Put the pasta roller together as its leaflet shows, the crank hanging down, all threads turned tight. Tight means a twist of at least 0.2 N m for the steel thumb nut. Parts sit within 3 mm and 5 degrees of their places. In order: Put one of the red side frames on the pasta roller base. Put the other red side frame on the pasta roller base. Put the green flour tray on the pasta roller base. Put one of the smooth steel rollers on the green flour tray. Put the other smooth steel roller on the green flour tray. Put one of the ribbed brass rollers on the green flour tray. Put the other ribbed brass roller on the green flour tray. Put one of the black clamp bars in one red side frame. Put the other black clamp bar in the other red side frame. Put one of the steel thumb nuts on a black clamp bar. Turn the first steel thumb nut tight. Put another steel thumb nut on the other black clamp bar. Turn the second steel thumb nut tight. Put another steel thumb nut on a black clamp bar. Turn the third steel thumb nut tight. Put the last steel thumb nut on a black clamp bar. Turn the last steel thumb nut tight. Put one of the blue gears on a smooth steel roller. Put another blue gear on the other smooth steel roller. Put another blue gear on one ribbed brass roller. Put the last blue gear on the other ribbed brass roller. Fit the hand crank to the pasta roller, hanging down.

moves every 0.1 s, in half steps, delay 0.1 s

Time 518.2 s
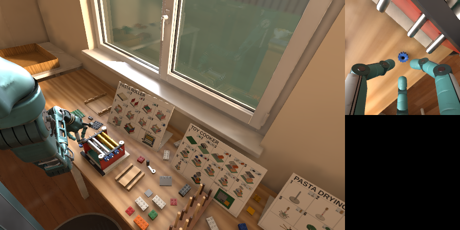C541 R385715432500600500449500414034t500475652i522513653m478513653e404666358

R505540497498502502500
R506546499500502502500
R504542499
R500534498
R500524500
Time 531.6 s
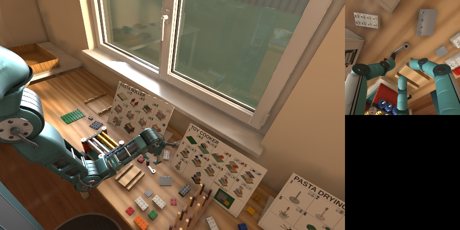C541 R494699394492600506453502412032t500476652i521512652m479512652e437661342

hold
R502514500498500498500
R502532500497500495500
R502540498
R503540497497500497500
R503538497497500495500
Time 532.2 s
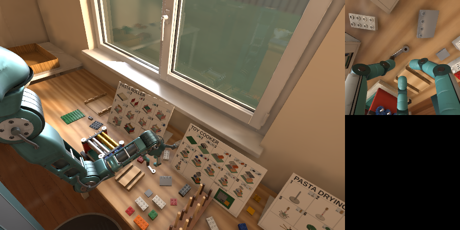C541 R495705394494600504453501412032t500476652i521512652m479512652e435662341

R502538498497500495500
R502540498497500495500
R502540498497498495500
R502540498
R502538498497500497500
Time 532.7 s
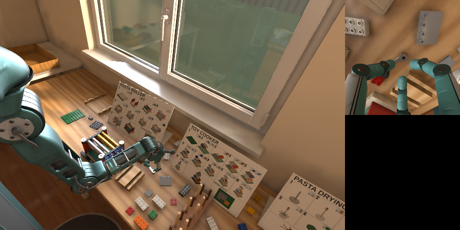C541 R496716393498600501454500411032t500476652i521512652m479512652e434662341

R502538498
R502536500498500498500
R500528500
R500520500
hold
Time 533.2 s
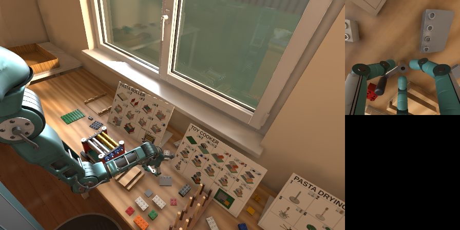C541 R496725393500600499454499411032t500476652i521512652m479512652e434662341

R500502500
hold
hold
Rt500504500i496498500m504498500
hold
Rt500504500i496498500m504498500
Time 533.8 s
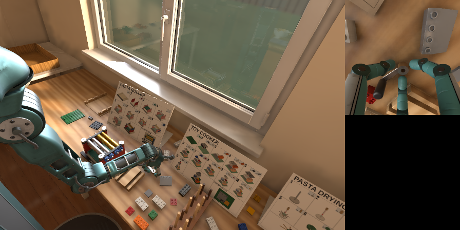C541 R496726393500600500454500411031t500476652i520512652m480512652e434662341

Rt500504500i496498500m504498500
Rt500504500i496498500m504498500
Rt500504500i496498500m504498500
Rt500504500i496498500m504498500
Rt500502499i497498498m503498498
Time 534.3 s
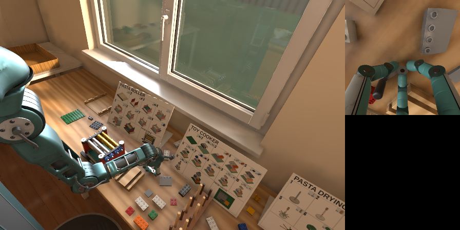C541 R496726393500600500454500411018t500483653i515509653m485509653e434662341

Rt500506497i491495495m509495495
Rt500511494i485491491m515492491
R500490500t500512494i484491491m516491491
R500474500
R492452488489502494500i486492492m514492492
R478428471472504488500
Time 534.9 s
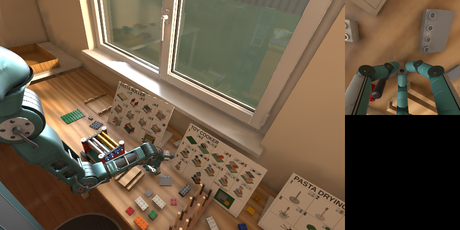C541 R496723393500600500454500411014t500484652i513508652m487508652e433662341

R460418450457506482500
R446420431446508476500
R437428416439510472500
R434436410435512471500
R433444405433512471500
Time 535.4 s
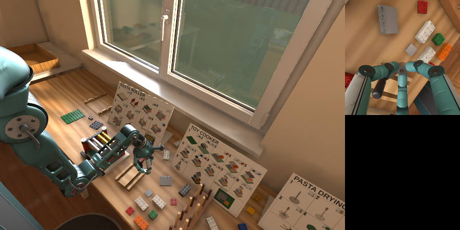C541 R484701375520587455445472422014t500484652i513508652m487508652e422664336

R431448403432512473500
R433454403432512473500
R435458406433510471500
R443464416438510474500
R455474433447508478500
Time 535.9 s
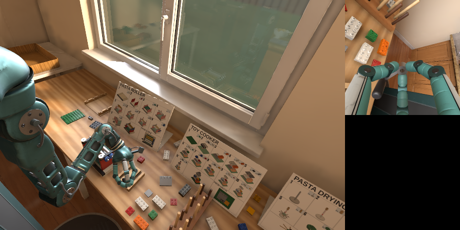C541 R467687348531539413427451452014t500484652i513508652m487508652e416665326

R469484454461506483500
R483492476475506490500
R492496490487504495500
hold
hold
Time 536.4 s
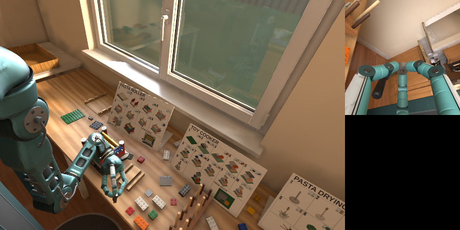C541 R461683339530511405419450468014t500484652i513508652m487508652e415665323

hold
Rt500512494i487491492m513491492 B498500503
Ri487491492m513491492 B493500511
Ri487491492m513491492 B486500524
Ri487491492m513491492 B478499537
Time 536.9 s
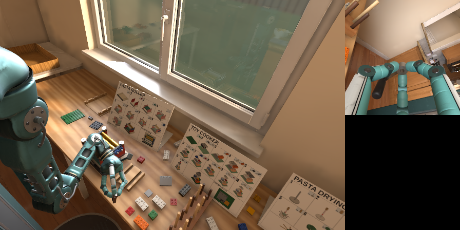C541 R460683339531511406420450468014t500484652i513508652m487508652e414665323

Ri487491492m513491492 B471499549
Ri487491492m513491492 B465498557
Ri487491492m513490492 B461498565
Ri487491492m513490492 B457497570
R500500500i487491492m513490492 B455497574
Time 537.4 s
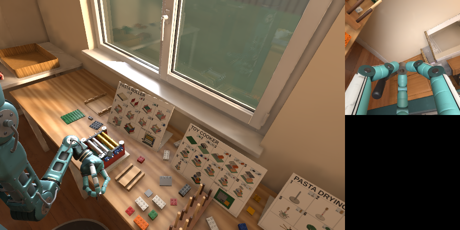C541 R442683339548511413427450453014t500484652i513508652m487508652e401665315

Ri487490492m513490492 B454497576
Ri487490492m513490492 B454497576
Ri487490492m513490492 B456497573
Ri487490492m513490492 B458497568
Ri487490492m513490492 B462497562
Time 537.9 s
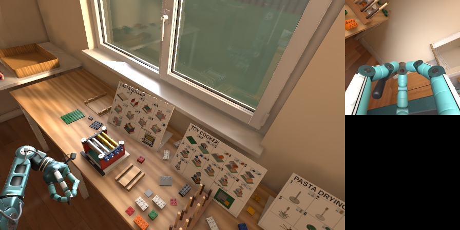C541 R416683333571511430443450434014t500484652i513508652m487508652e384665299

Ri487490492m513490492 B468498553
Ri487490492m513490492 B474498542
Ri487490492m513490492 B480499531
Rt500513493i487490492m513490492 B487499519
R502500500i488490492m513490492 B496499509
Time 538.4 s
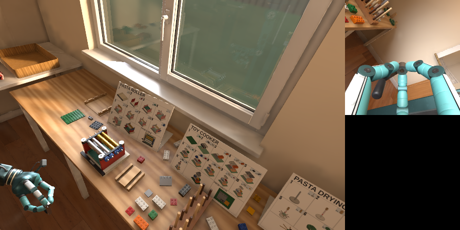C541 R400683325583512446457450425014t500484652i513508652m487508652e375665284

Ri488490492m513490492 B506499508
Ri487490492m513490492 B517500518
Rt500512494i488490492m513490492 B528500533
R501502506i488490492m513490492 B538501546
Ri488490492m513490492 B547502557
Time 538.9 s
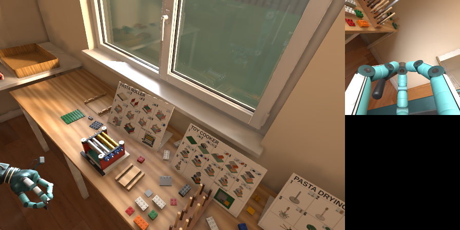C541 R399683331586512450461450422014t500484652i513508652m487508652e376665290

Ri488490492m512490492 B555503565
Ri488490492m512490492 B561504570
Ri488490492m512489492 B565504574
Ri488490493m512489492 B566505574
Ri488490493m512489492 B566505574
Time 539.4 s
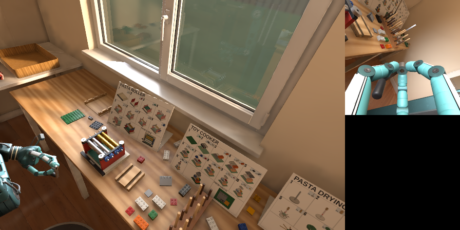C541 R389683368595512471480450416014t500484652i513508651m487508652e376665322

Ri488490492m512489492 B563505571
Ri488490492m512489492 B559504565
Ri488490492m512489492 B552504557
Ri488490492m512489492 B544503548
Ri488490492m512489492 B534502536
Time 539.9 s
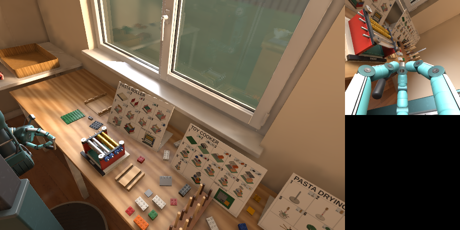C541 R366683406599511498504450414014t500484652i513508651m487508652e365665359

Ri488490492m512489492 B523502523
Ri488490493m512489492 B512501511
Ri488490493m512489492
Ri488489493m512489492
Ri488489492m512489492
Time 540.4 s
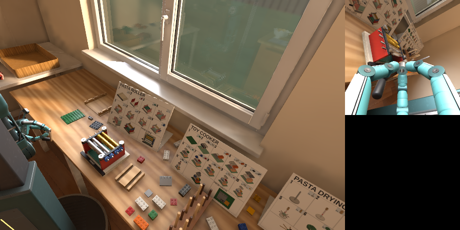C541 R360683414599511504509450414014t500484652i513508652m487508652e363665365

Ri488489492m512489492
Ri488489492m512489492
Ri488489492m512489492
Rt500513493i488489492m512489492
Ri488489492m512489492
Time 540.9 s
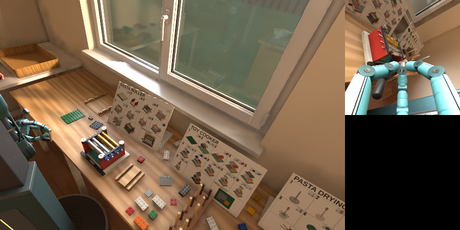C541 R360683413599511504509450414014t500484652i513508652m487508652e363665365

Ri488489492m512489492
Ri488489492m512489492
R500504500i488489493m512489493
R500514500i488489493m512489493e500516500
R500530500i488489492m512489492e500532500
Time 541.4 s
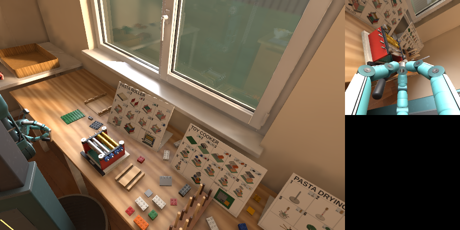C541 R360684413599512504509450414014t500484651i513508652m487508652e363666365

R500542500i488489493m512489492e500542500
R500552500i488489493m512489492e500542500
R500550500i488489493m512489492e500542500
R500544500i488489492m512489492e500542500
R500542500i488489492m512489492e500542500
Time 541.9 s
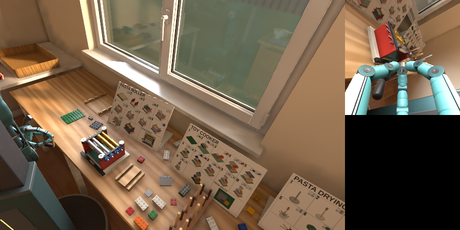C541 R360695413599511504509450414014t500484651i513508652m487508652e363675365

R500540500i488489492m512489492e500542500
R500540500i488489492m512489492e500542500
R500540500i488489492m512489492e500542500
R500542500i488489492m512489492e500542500
R500538500i488489492m512489492e500542500
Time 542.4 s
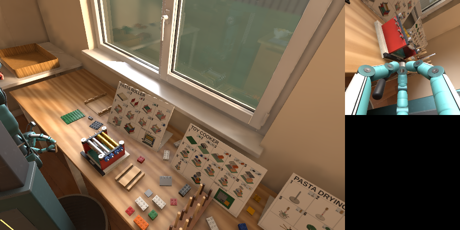C541 R360707413599511504509450414014t500484651i513508652m487508652e363686365

R500530500i488489492m512489492e500542500
R500516500i488489492m512489492e500528500
Rt500512494i488489492m512489492
Ri489489492m512489492
Ri489489492m512489492
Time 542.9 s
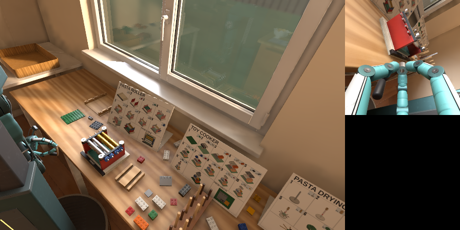C541 R360713413599512504509450414014t500484651i513508652m487508652e363694365

Rt500513494i489489493m512488492
Ri489489493m512488492
R501488506i489489493m512488492
R503470515502502500500t500513493i489489492m512488492
R514458521504510499500i489489493m512488492
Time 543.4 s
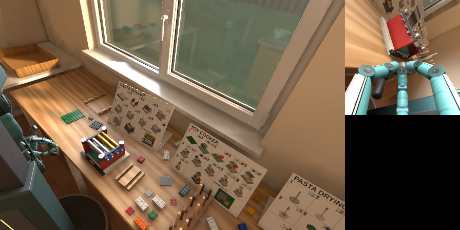C541 R360711414599512504509450414014t500484652i513508652m487508652e362694365

R527456524505524495500i489489493m512488492
R545464530504534493500i489489493m512488492
R556478535504542493500i489489493m512488492
R565494539506546493500i489489493m512488492
R570504544506546491500t500512494i489489493m512488492
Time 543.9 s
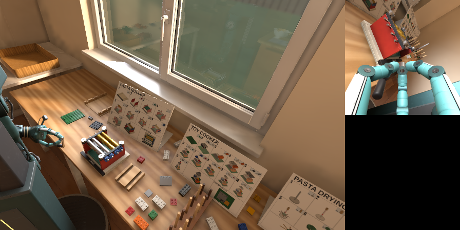C541 R369702420598508480486453413014t500484651i513508652m487508652e356695369

R572512545506544491500i489489493m512488492
R569516542506540493500i489489493m512488492
R561518532505534495500t500513494i489489493m512488492
R549514519505526495500i489489493m512488492
R535510508505516497500i489489493m512488492
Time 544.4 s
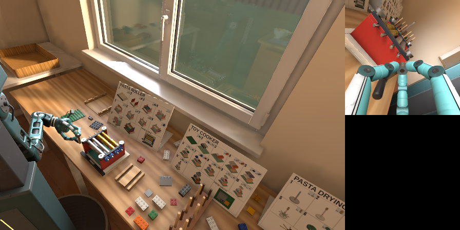C541 R388705431580503441447461425014t500484652i513508652m487508652e351692389

R523506499502508498500t500513493i489489493m511488492
R511504496502504500500i489489493m511488492
Ri489489493m511488492
R500500500500500500500t500512494i489489493m511488492
Ri489489493m511488492
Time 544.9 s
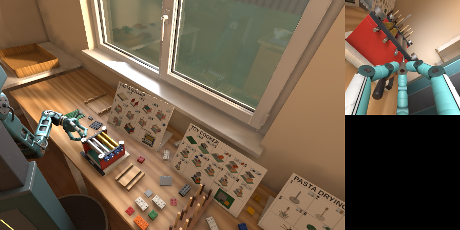C541 R392706431576504435441463428014t500484651i513508652m487508652e352691391

Ri489489493m511488492
R502500498i489489493m511488492
R505500495498498498500i489489492m511488492
R506500493497498495500i489489492m511488492
R506500491497500495500i489489493m511488492
R508500492497500497500i489489493m511488492
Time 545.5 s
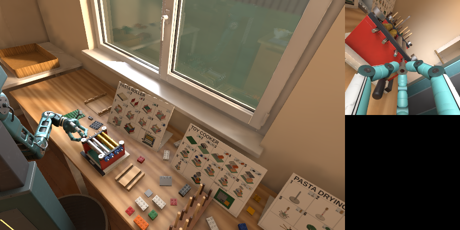C541 R393706429577501436441463429014t500484651i513508652m487508652e352692389

R508500493i489489493m511488492
R505500495i489489493m511488492
R505502495i489489493m511488492
R503502497i489489493m511488492
R501500496i489489493m511488492
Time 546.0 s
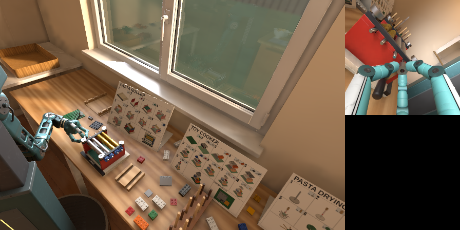C541 R395706428577500436441462429014t500484651i513508652m487508652e353692388

R500498498t500513493i489489493m511488492
Ri489489493m511488492
R502498500i489489493m511488492
R504498501t500512494i489489493m511488492
Ri489489493m511488492
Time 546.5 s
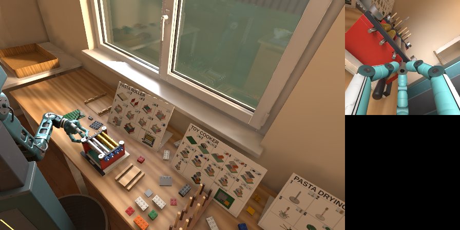C541 R395706428577500436441462429014t500484651i513508652m487508652e353692387

R502502500i489489493m511488492
Rt500513493i490489493m511488492
R500502498i490489493m511488492
R503500497i489489493m511488492
R506500493t500512494i489489493m511488492
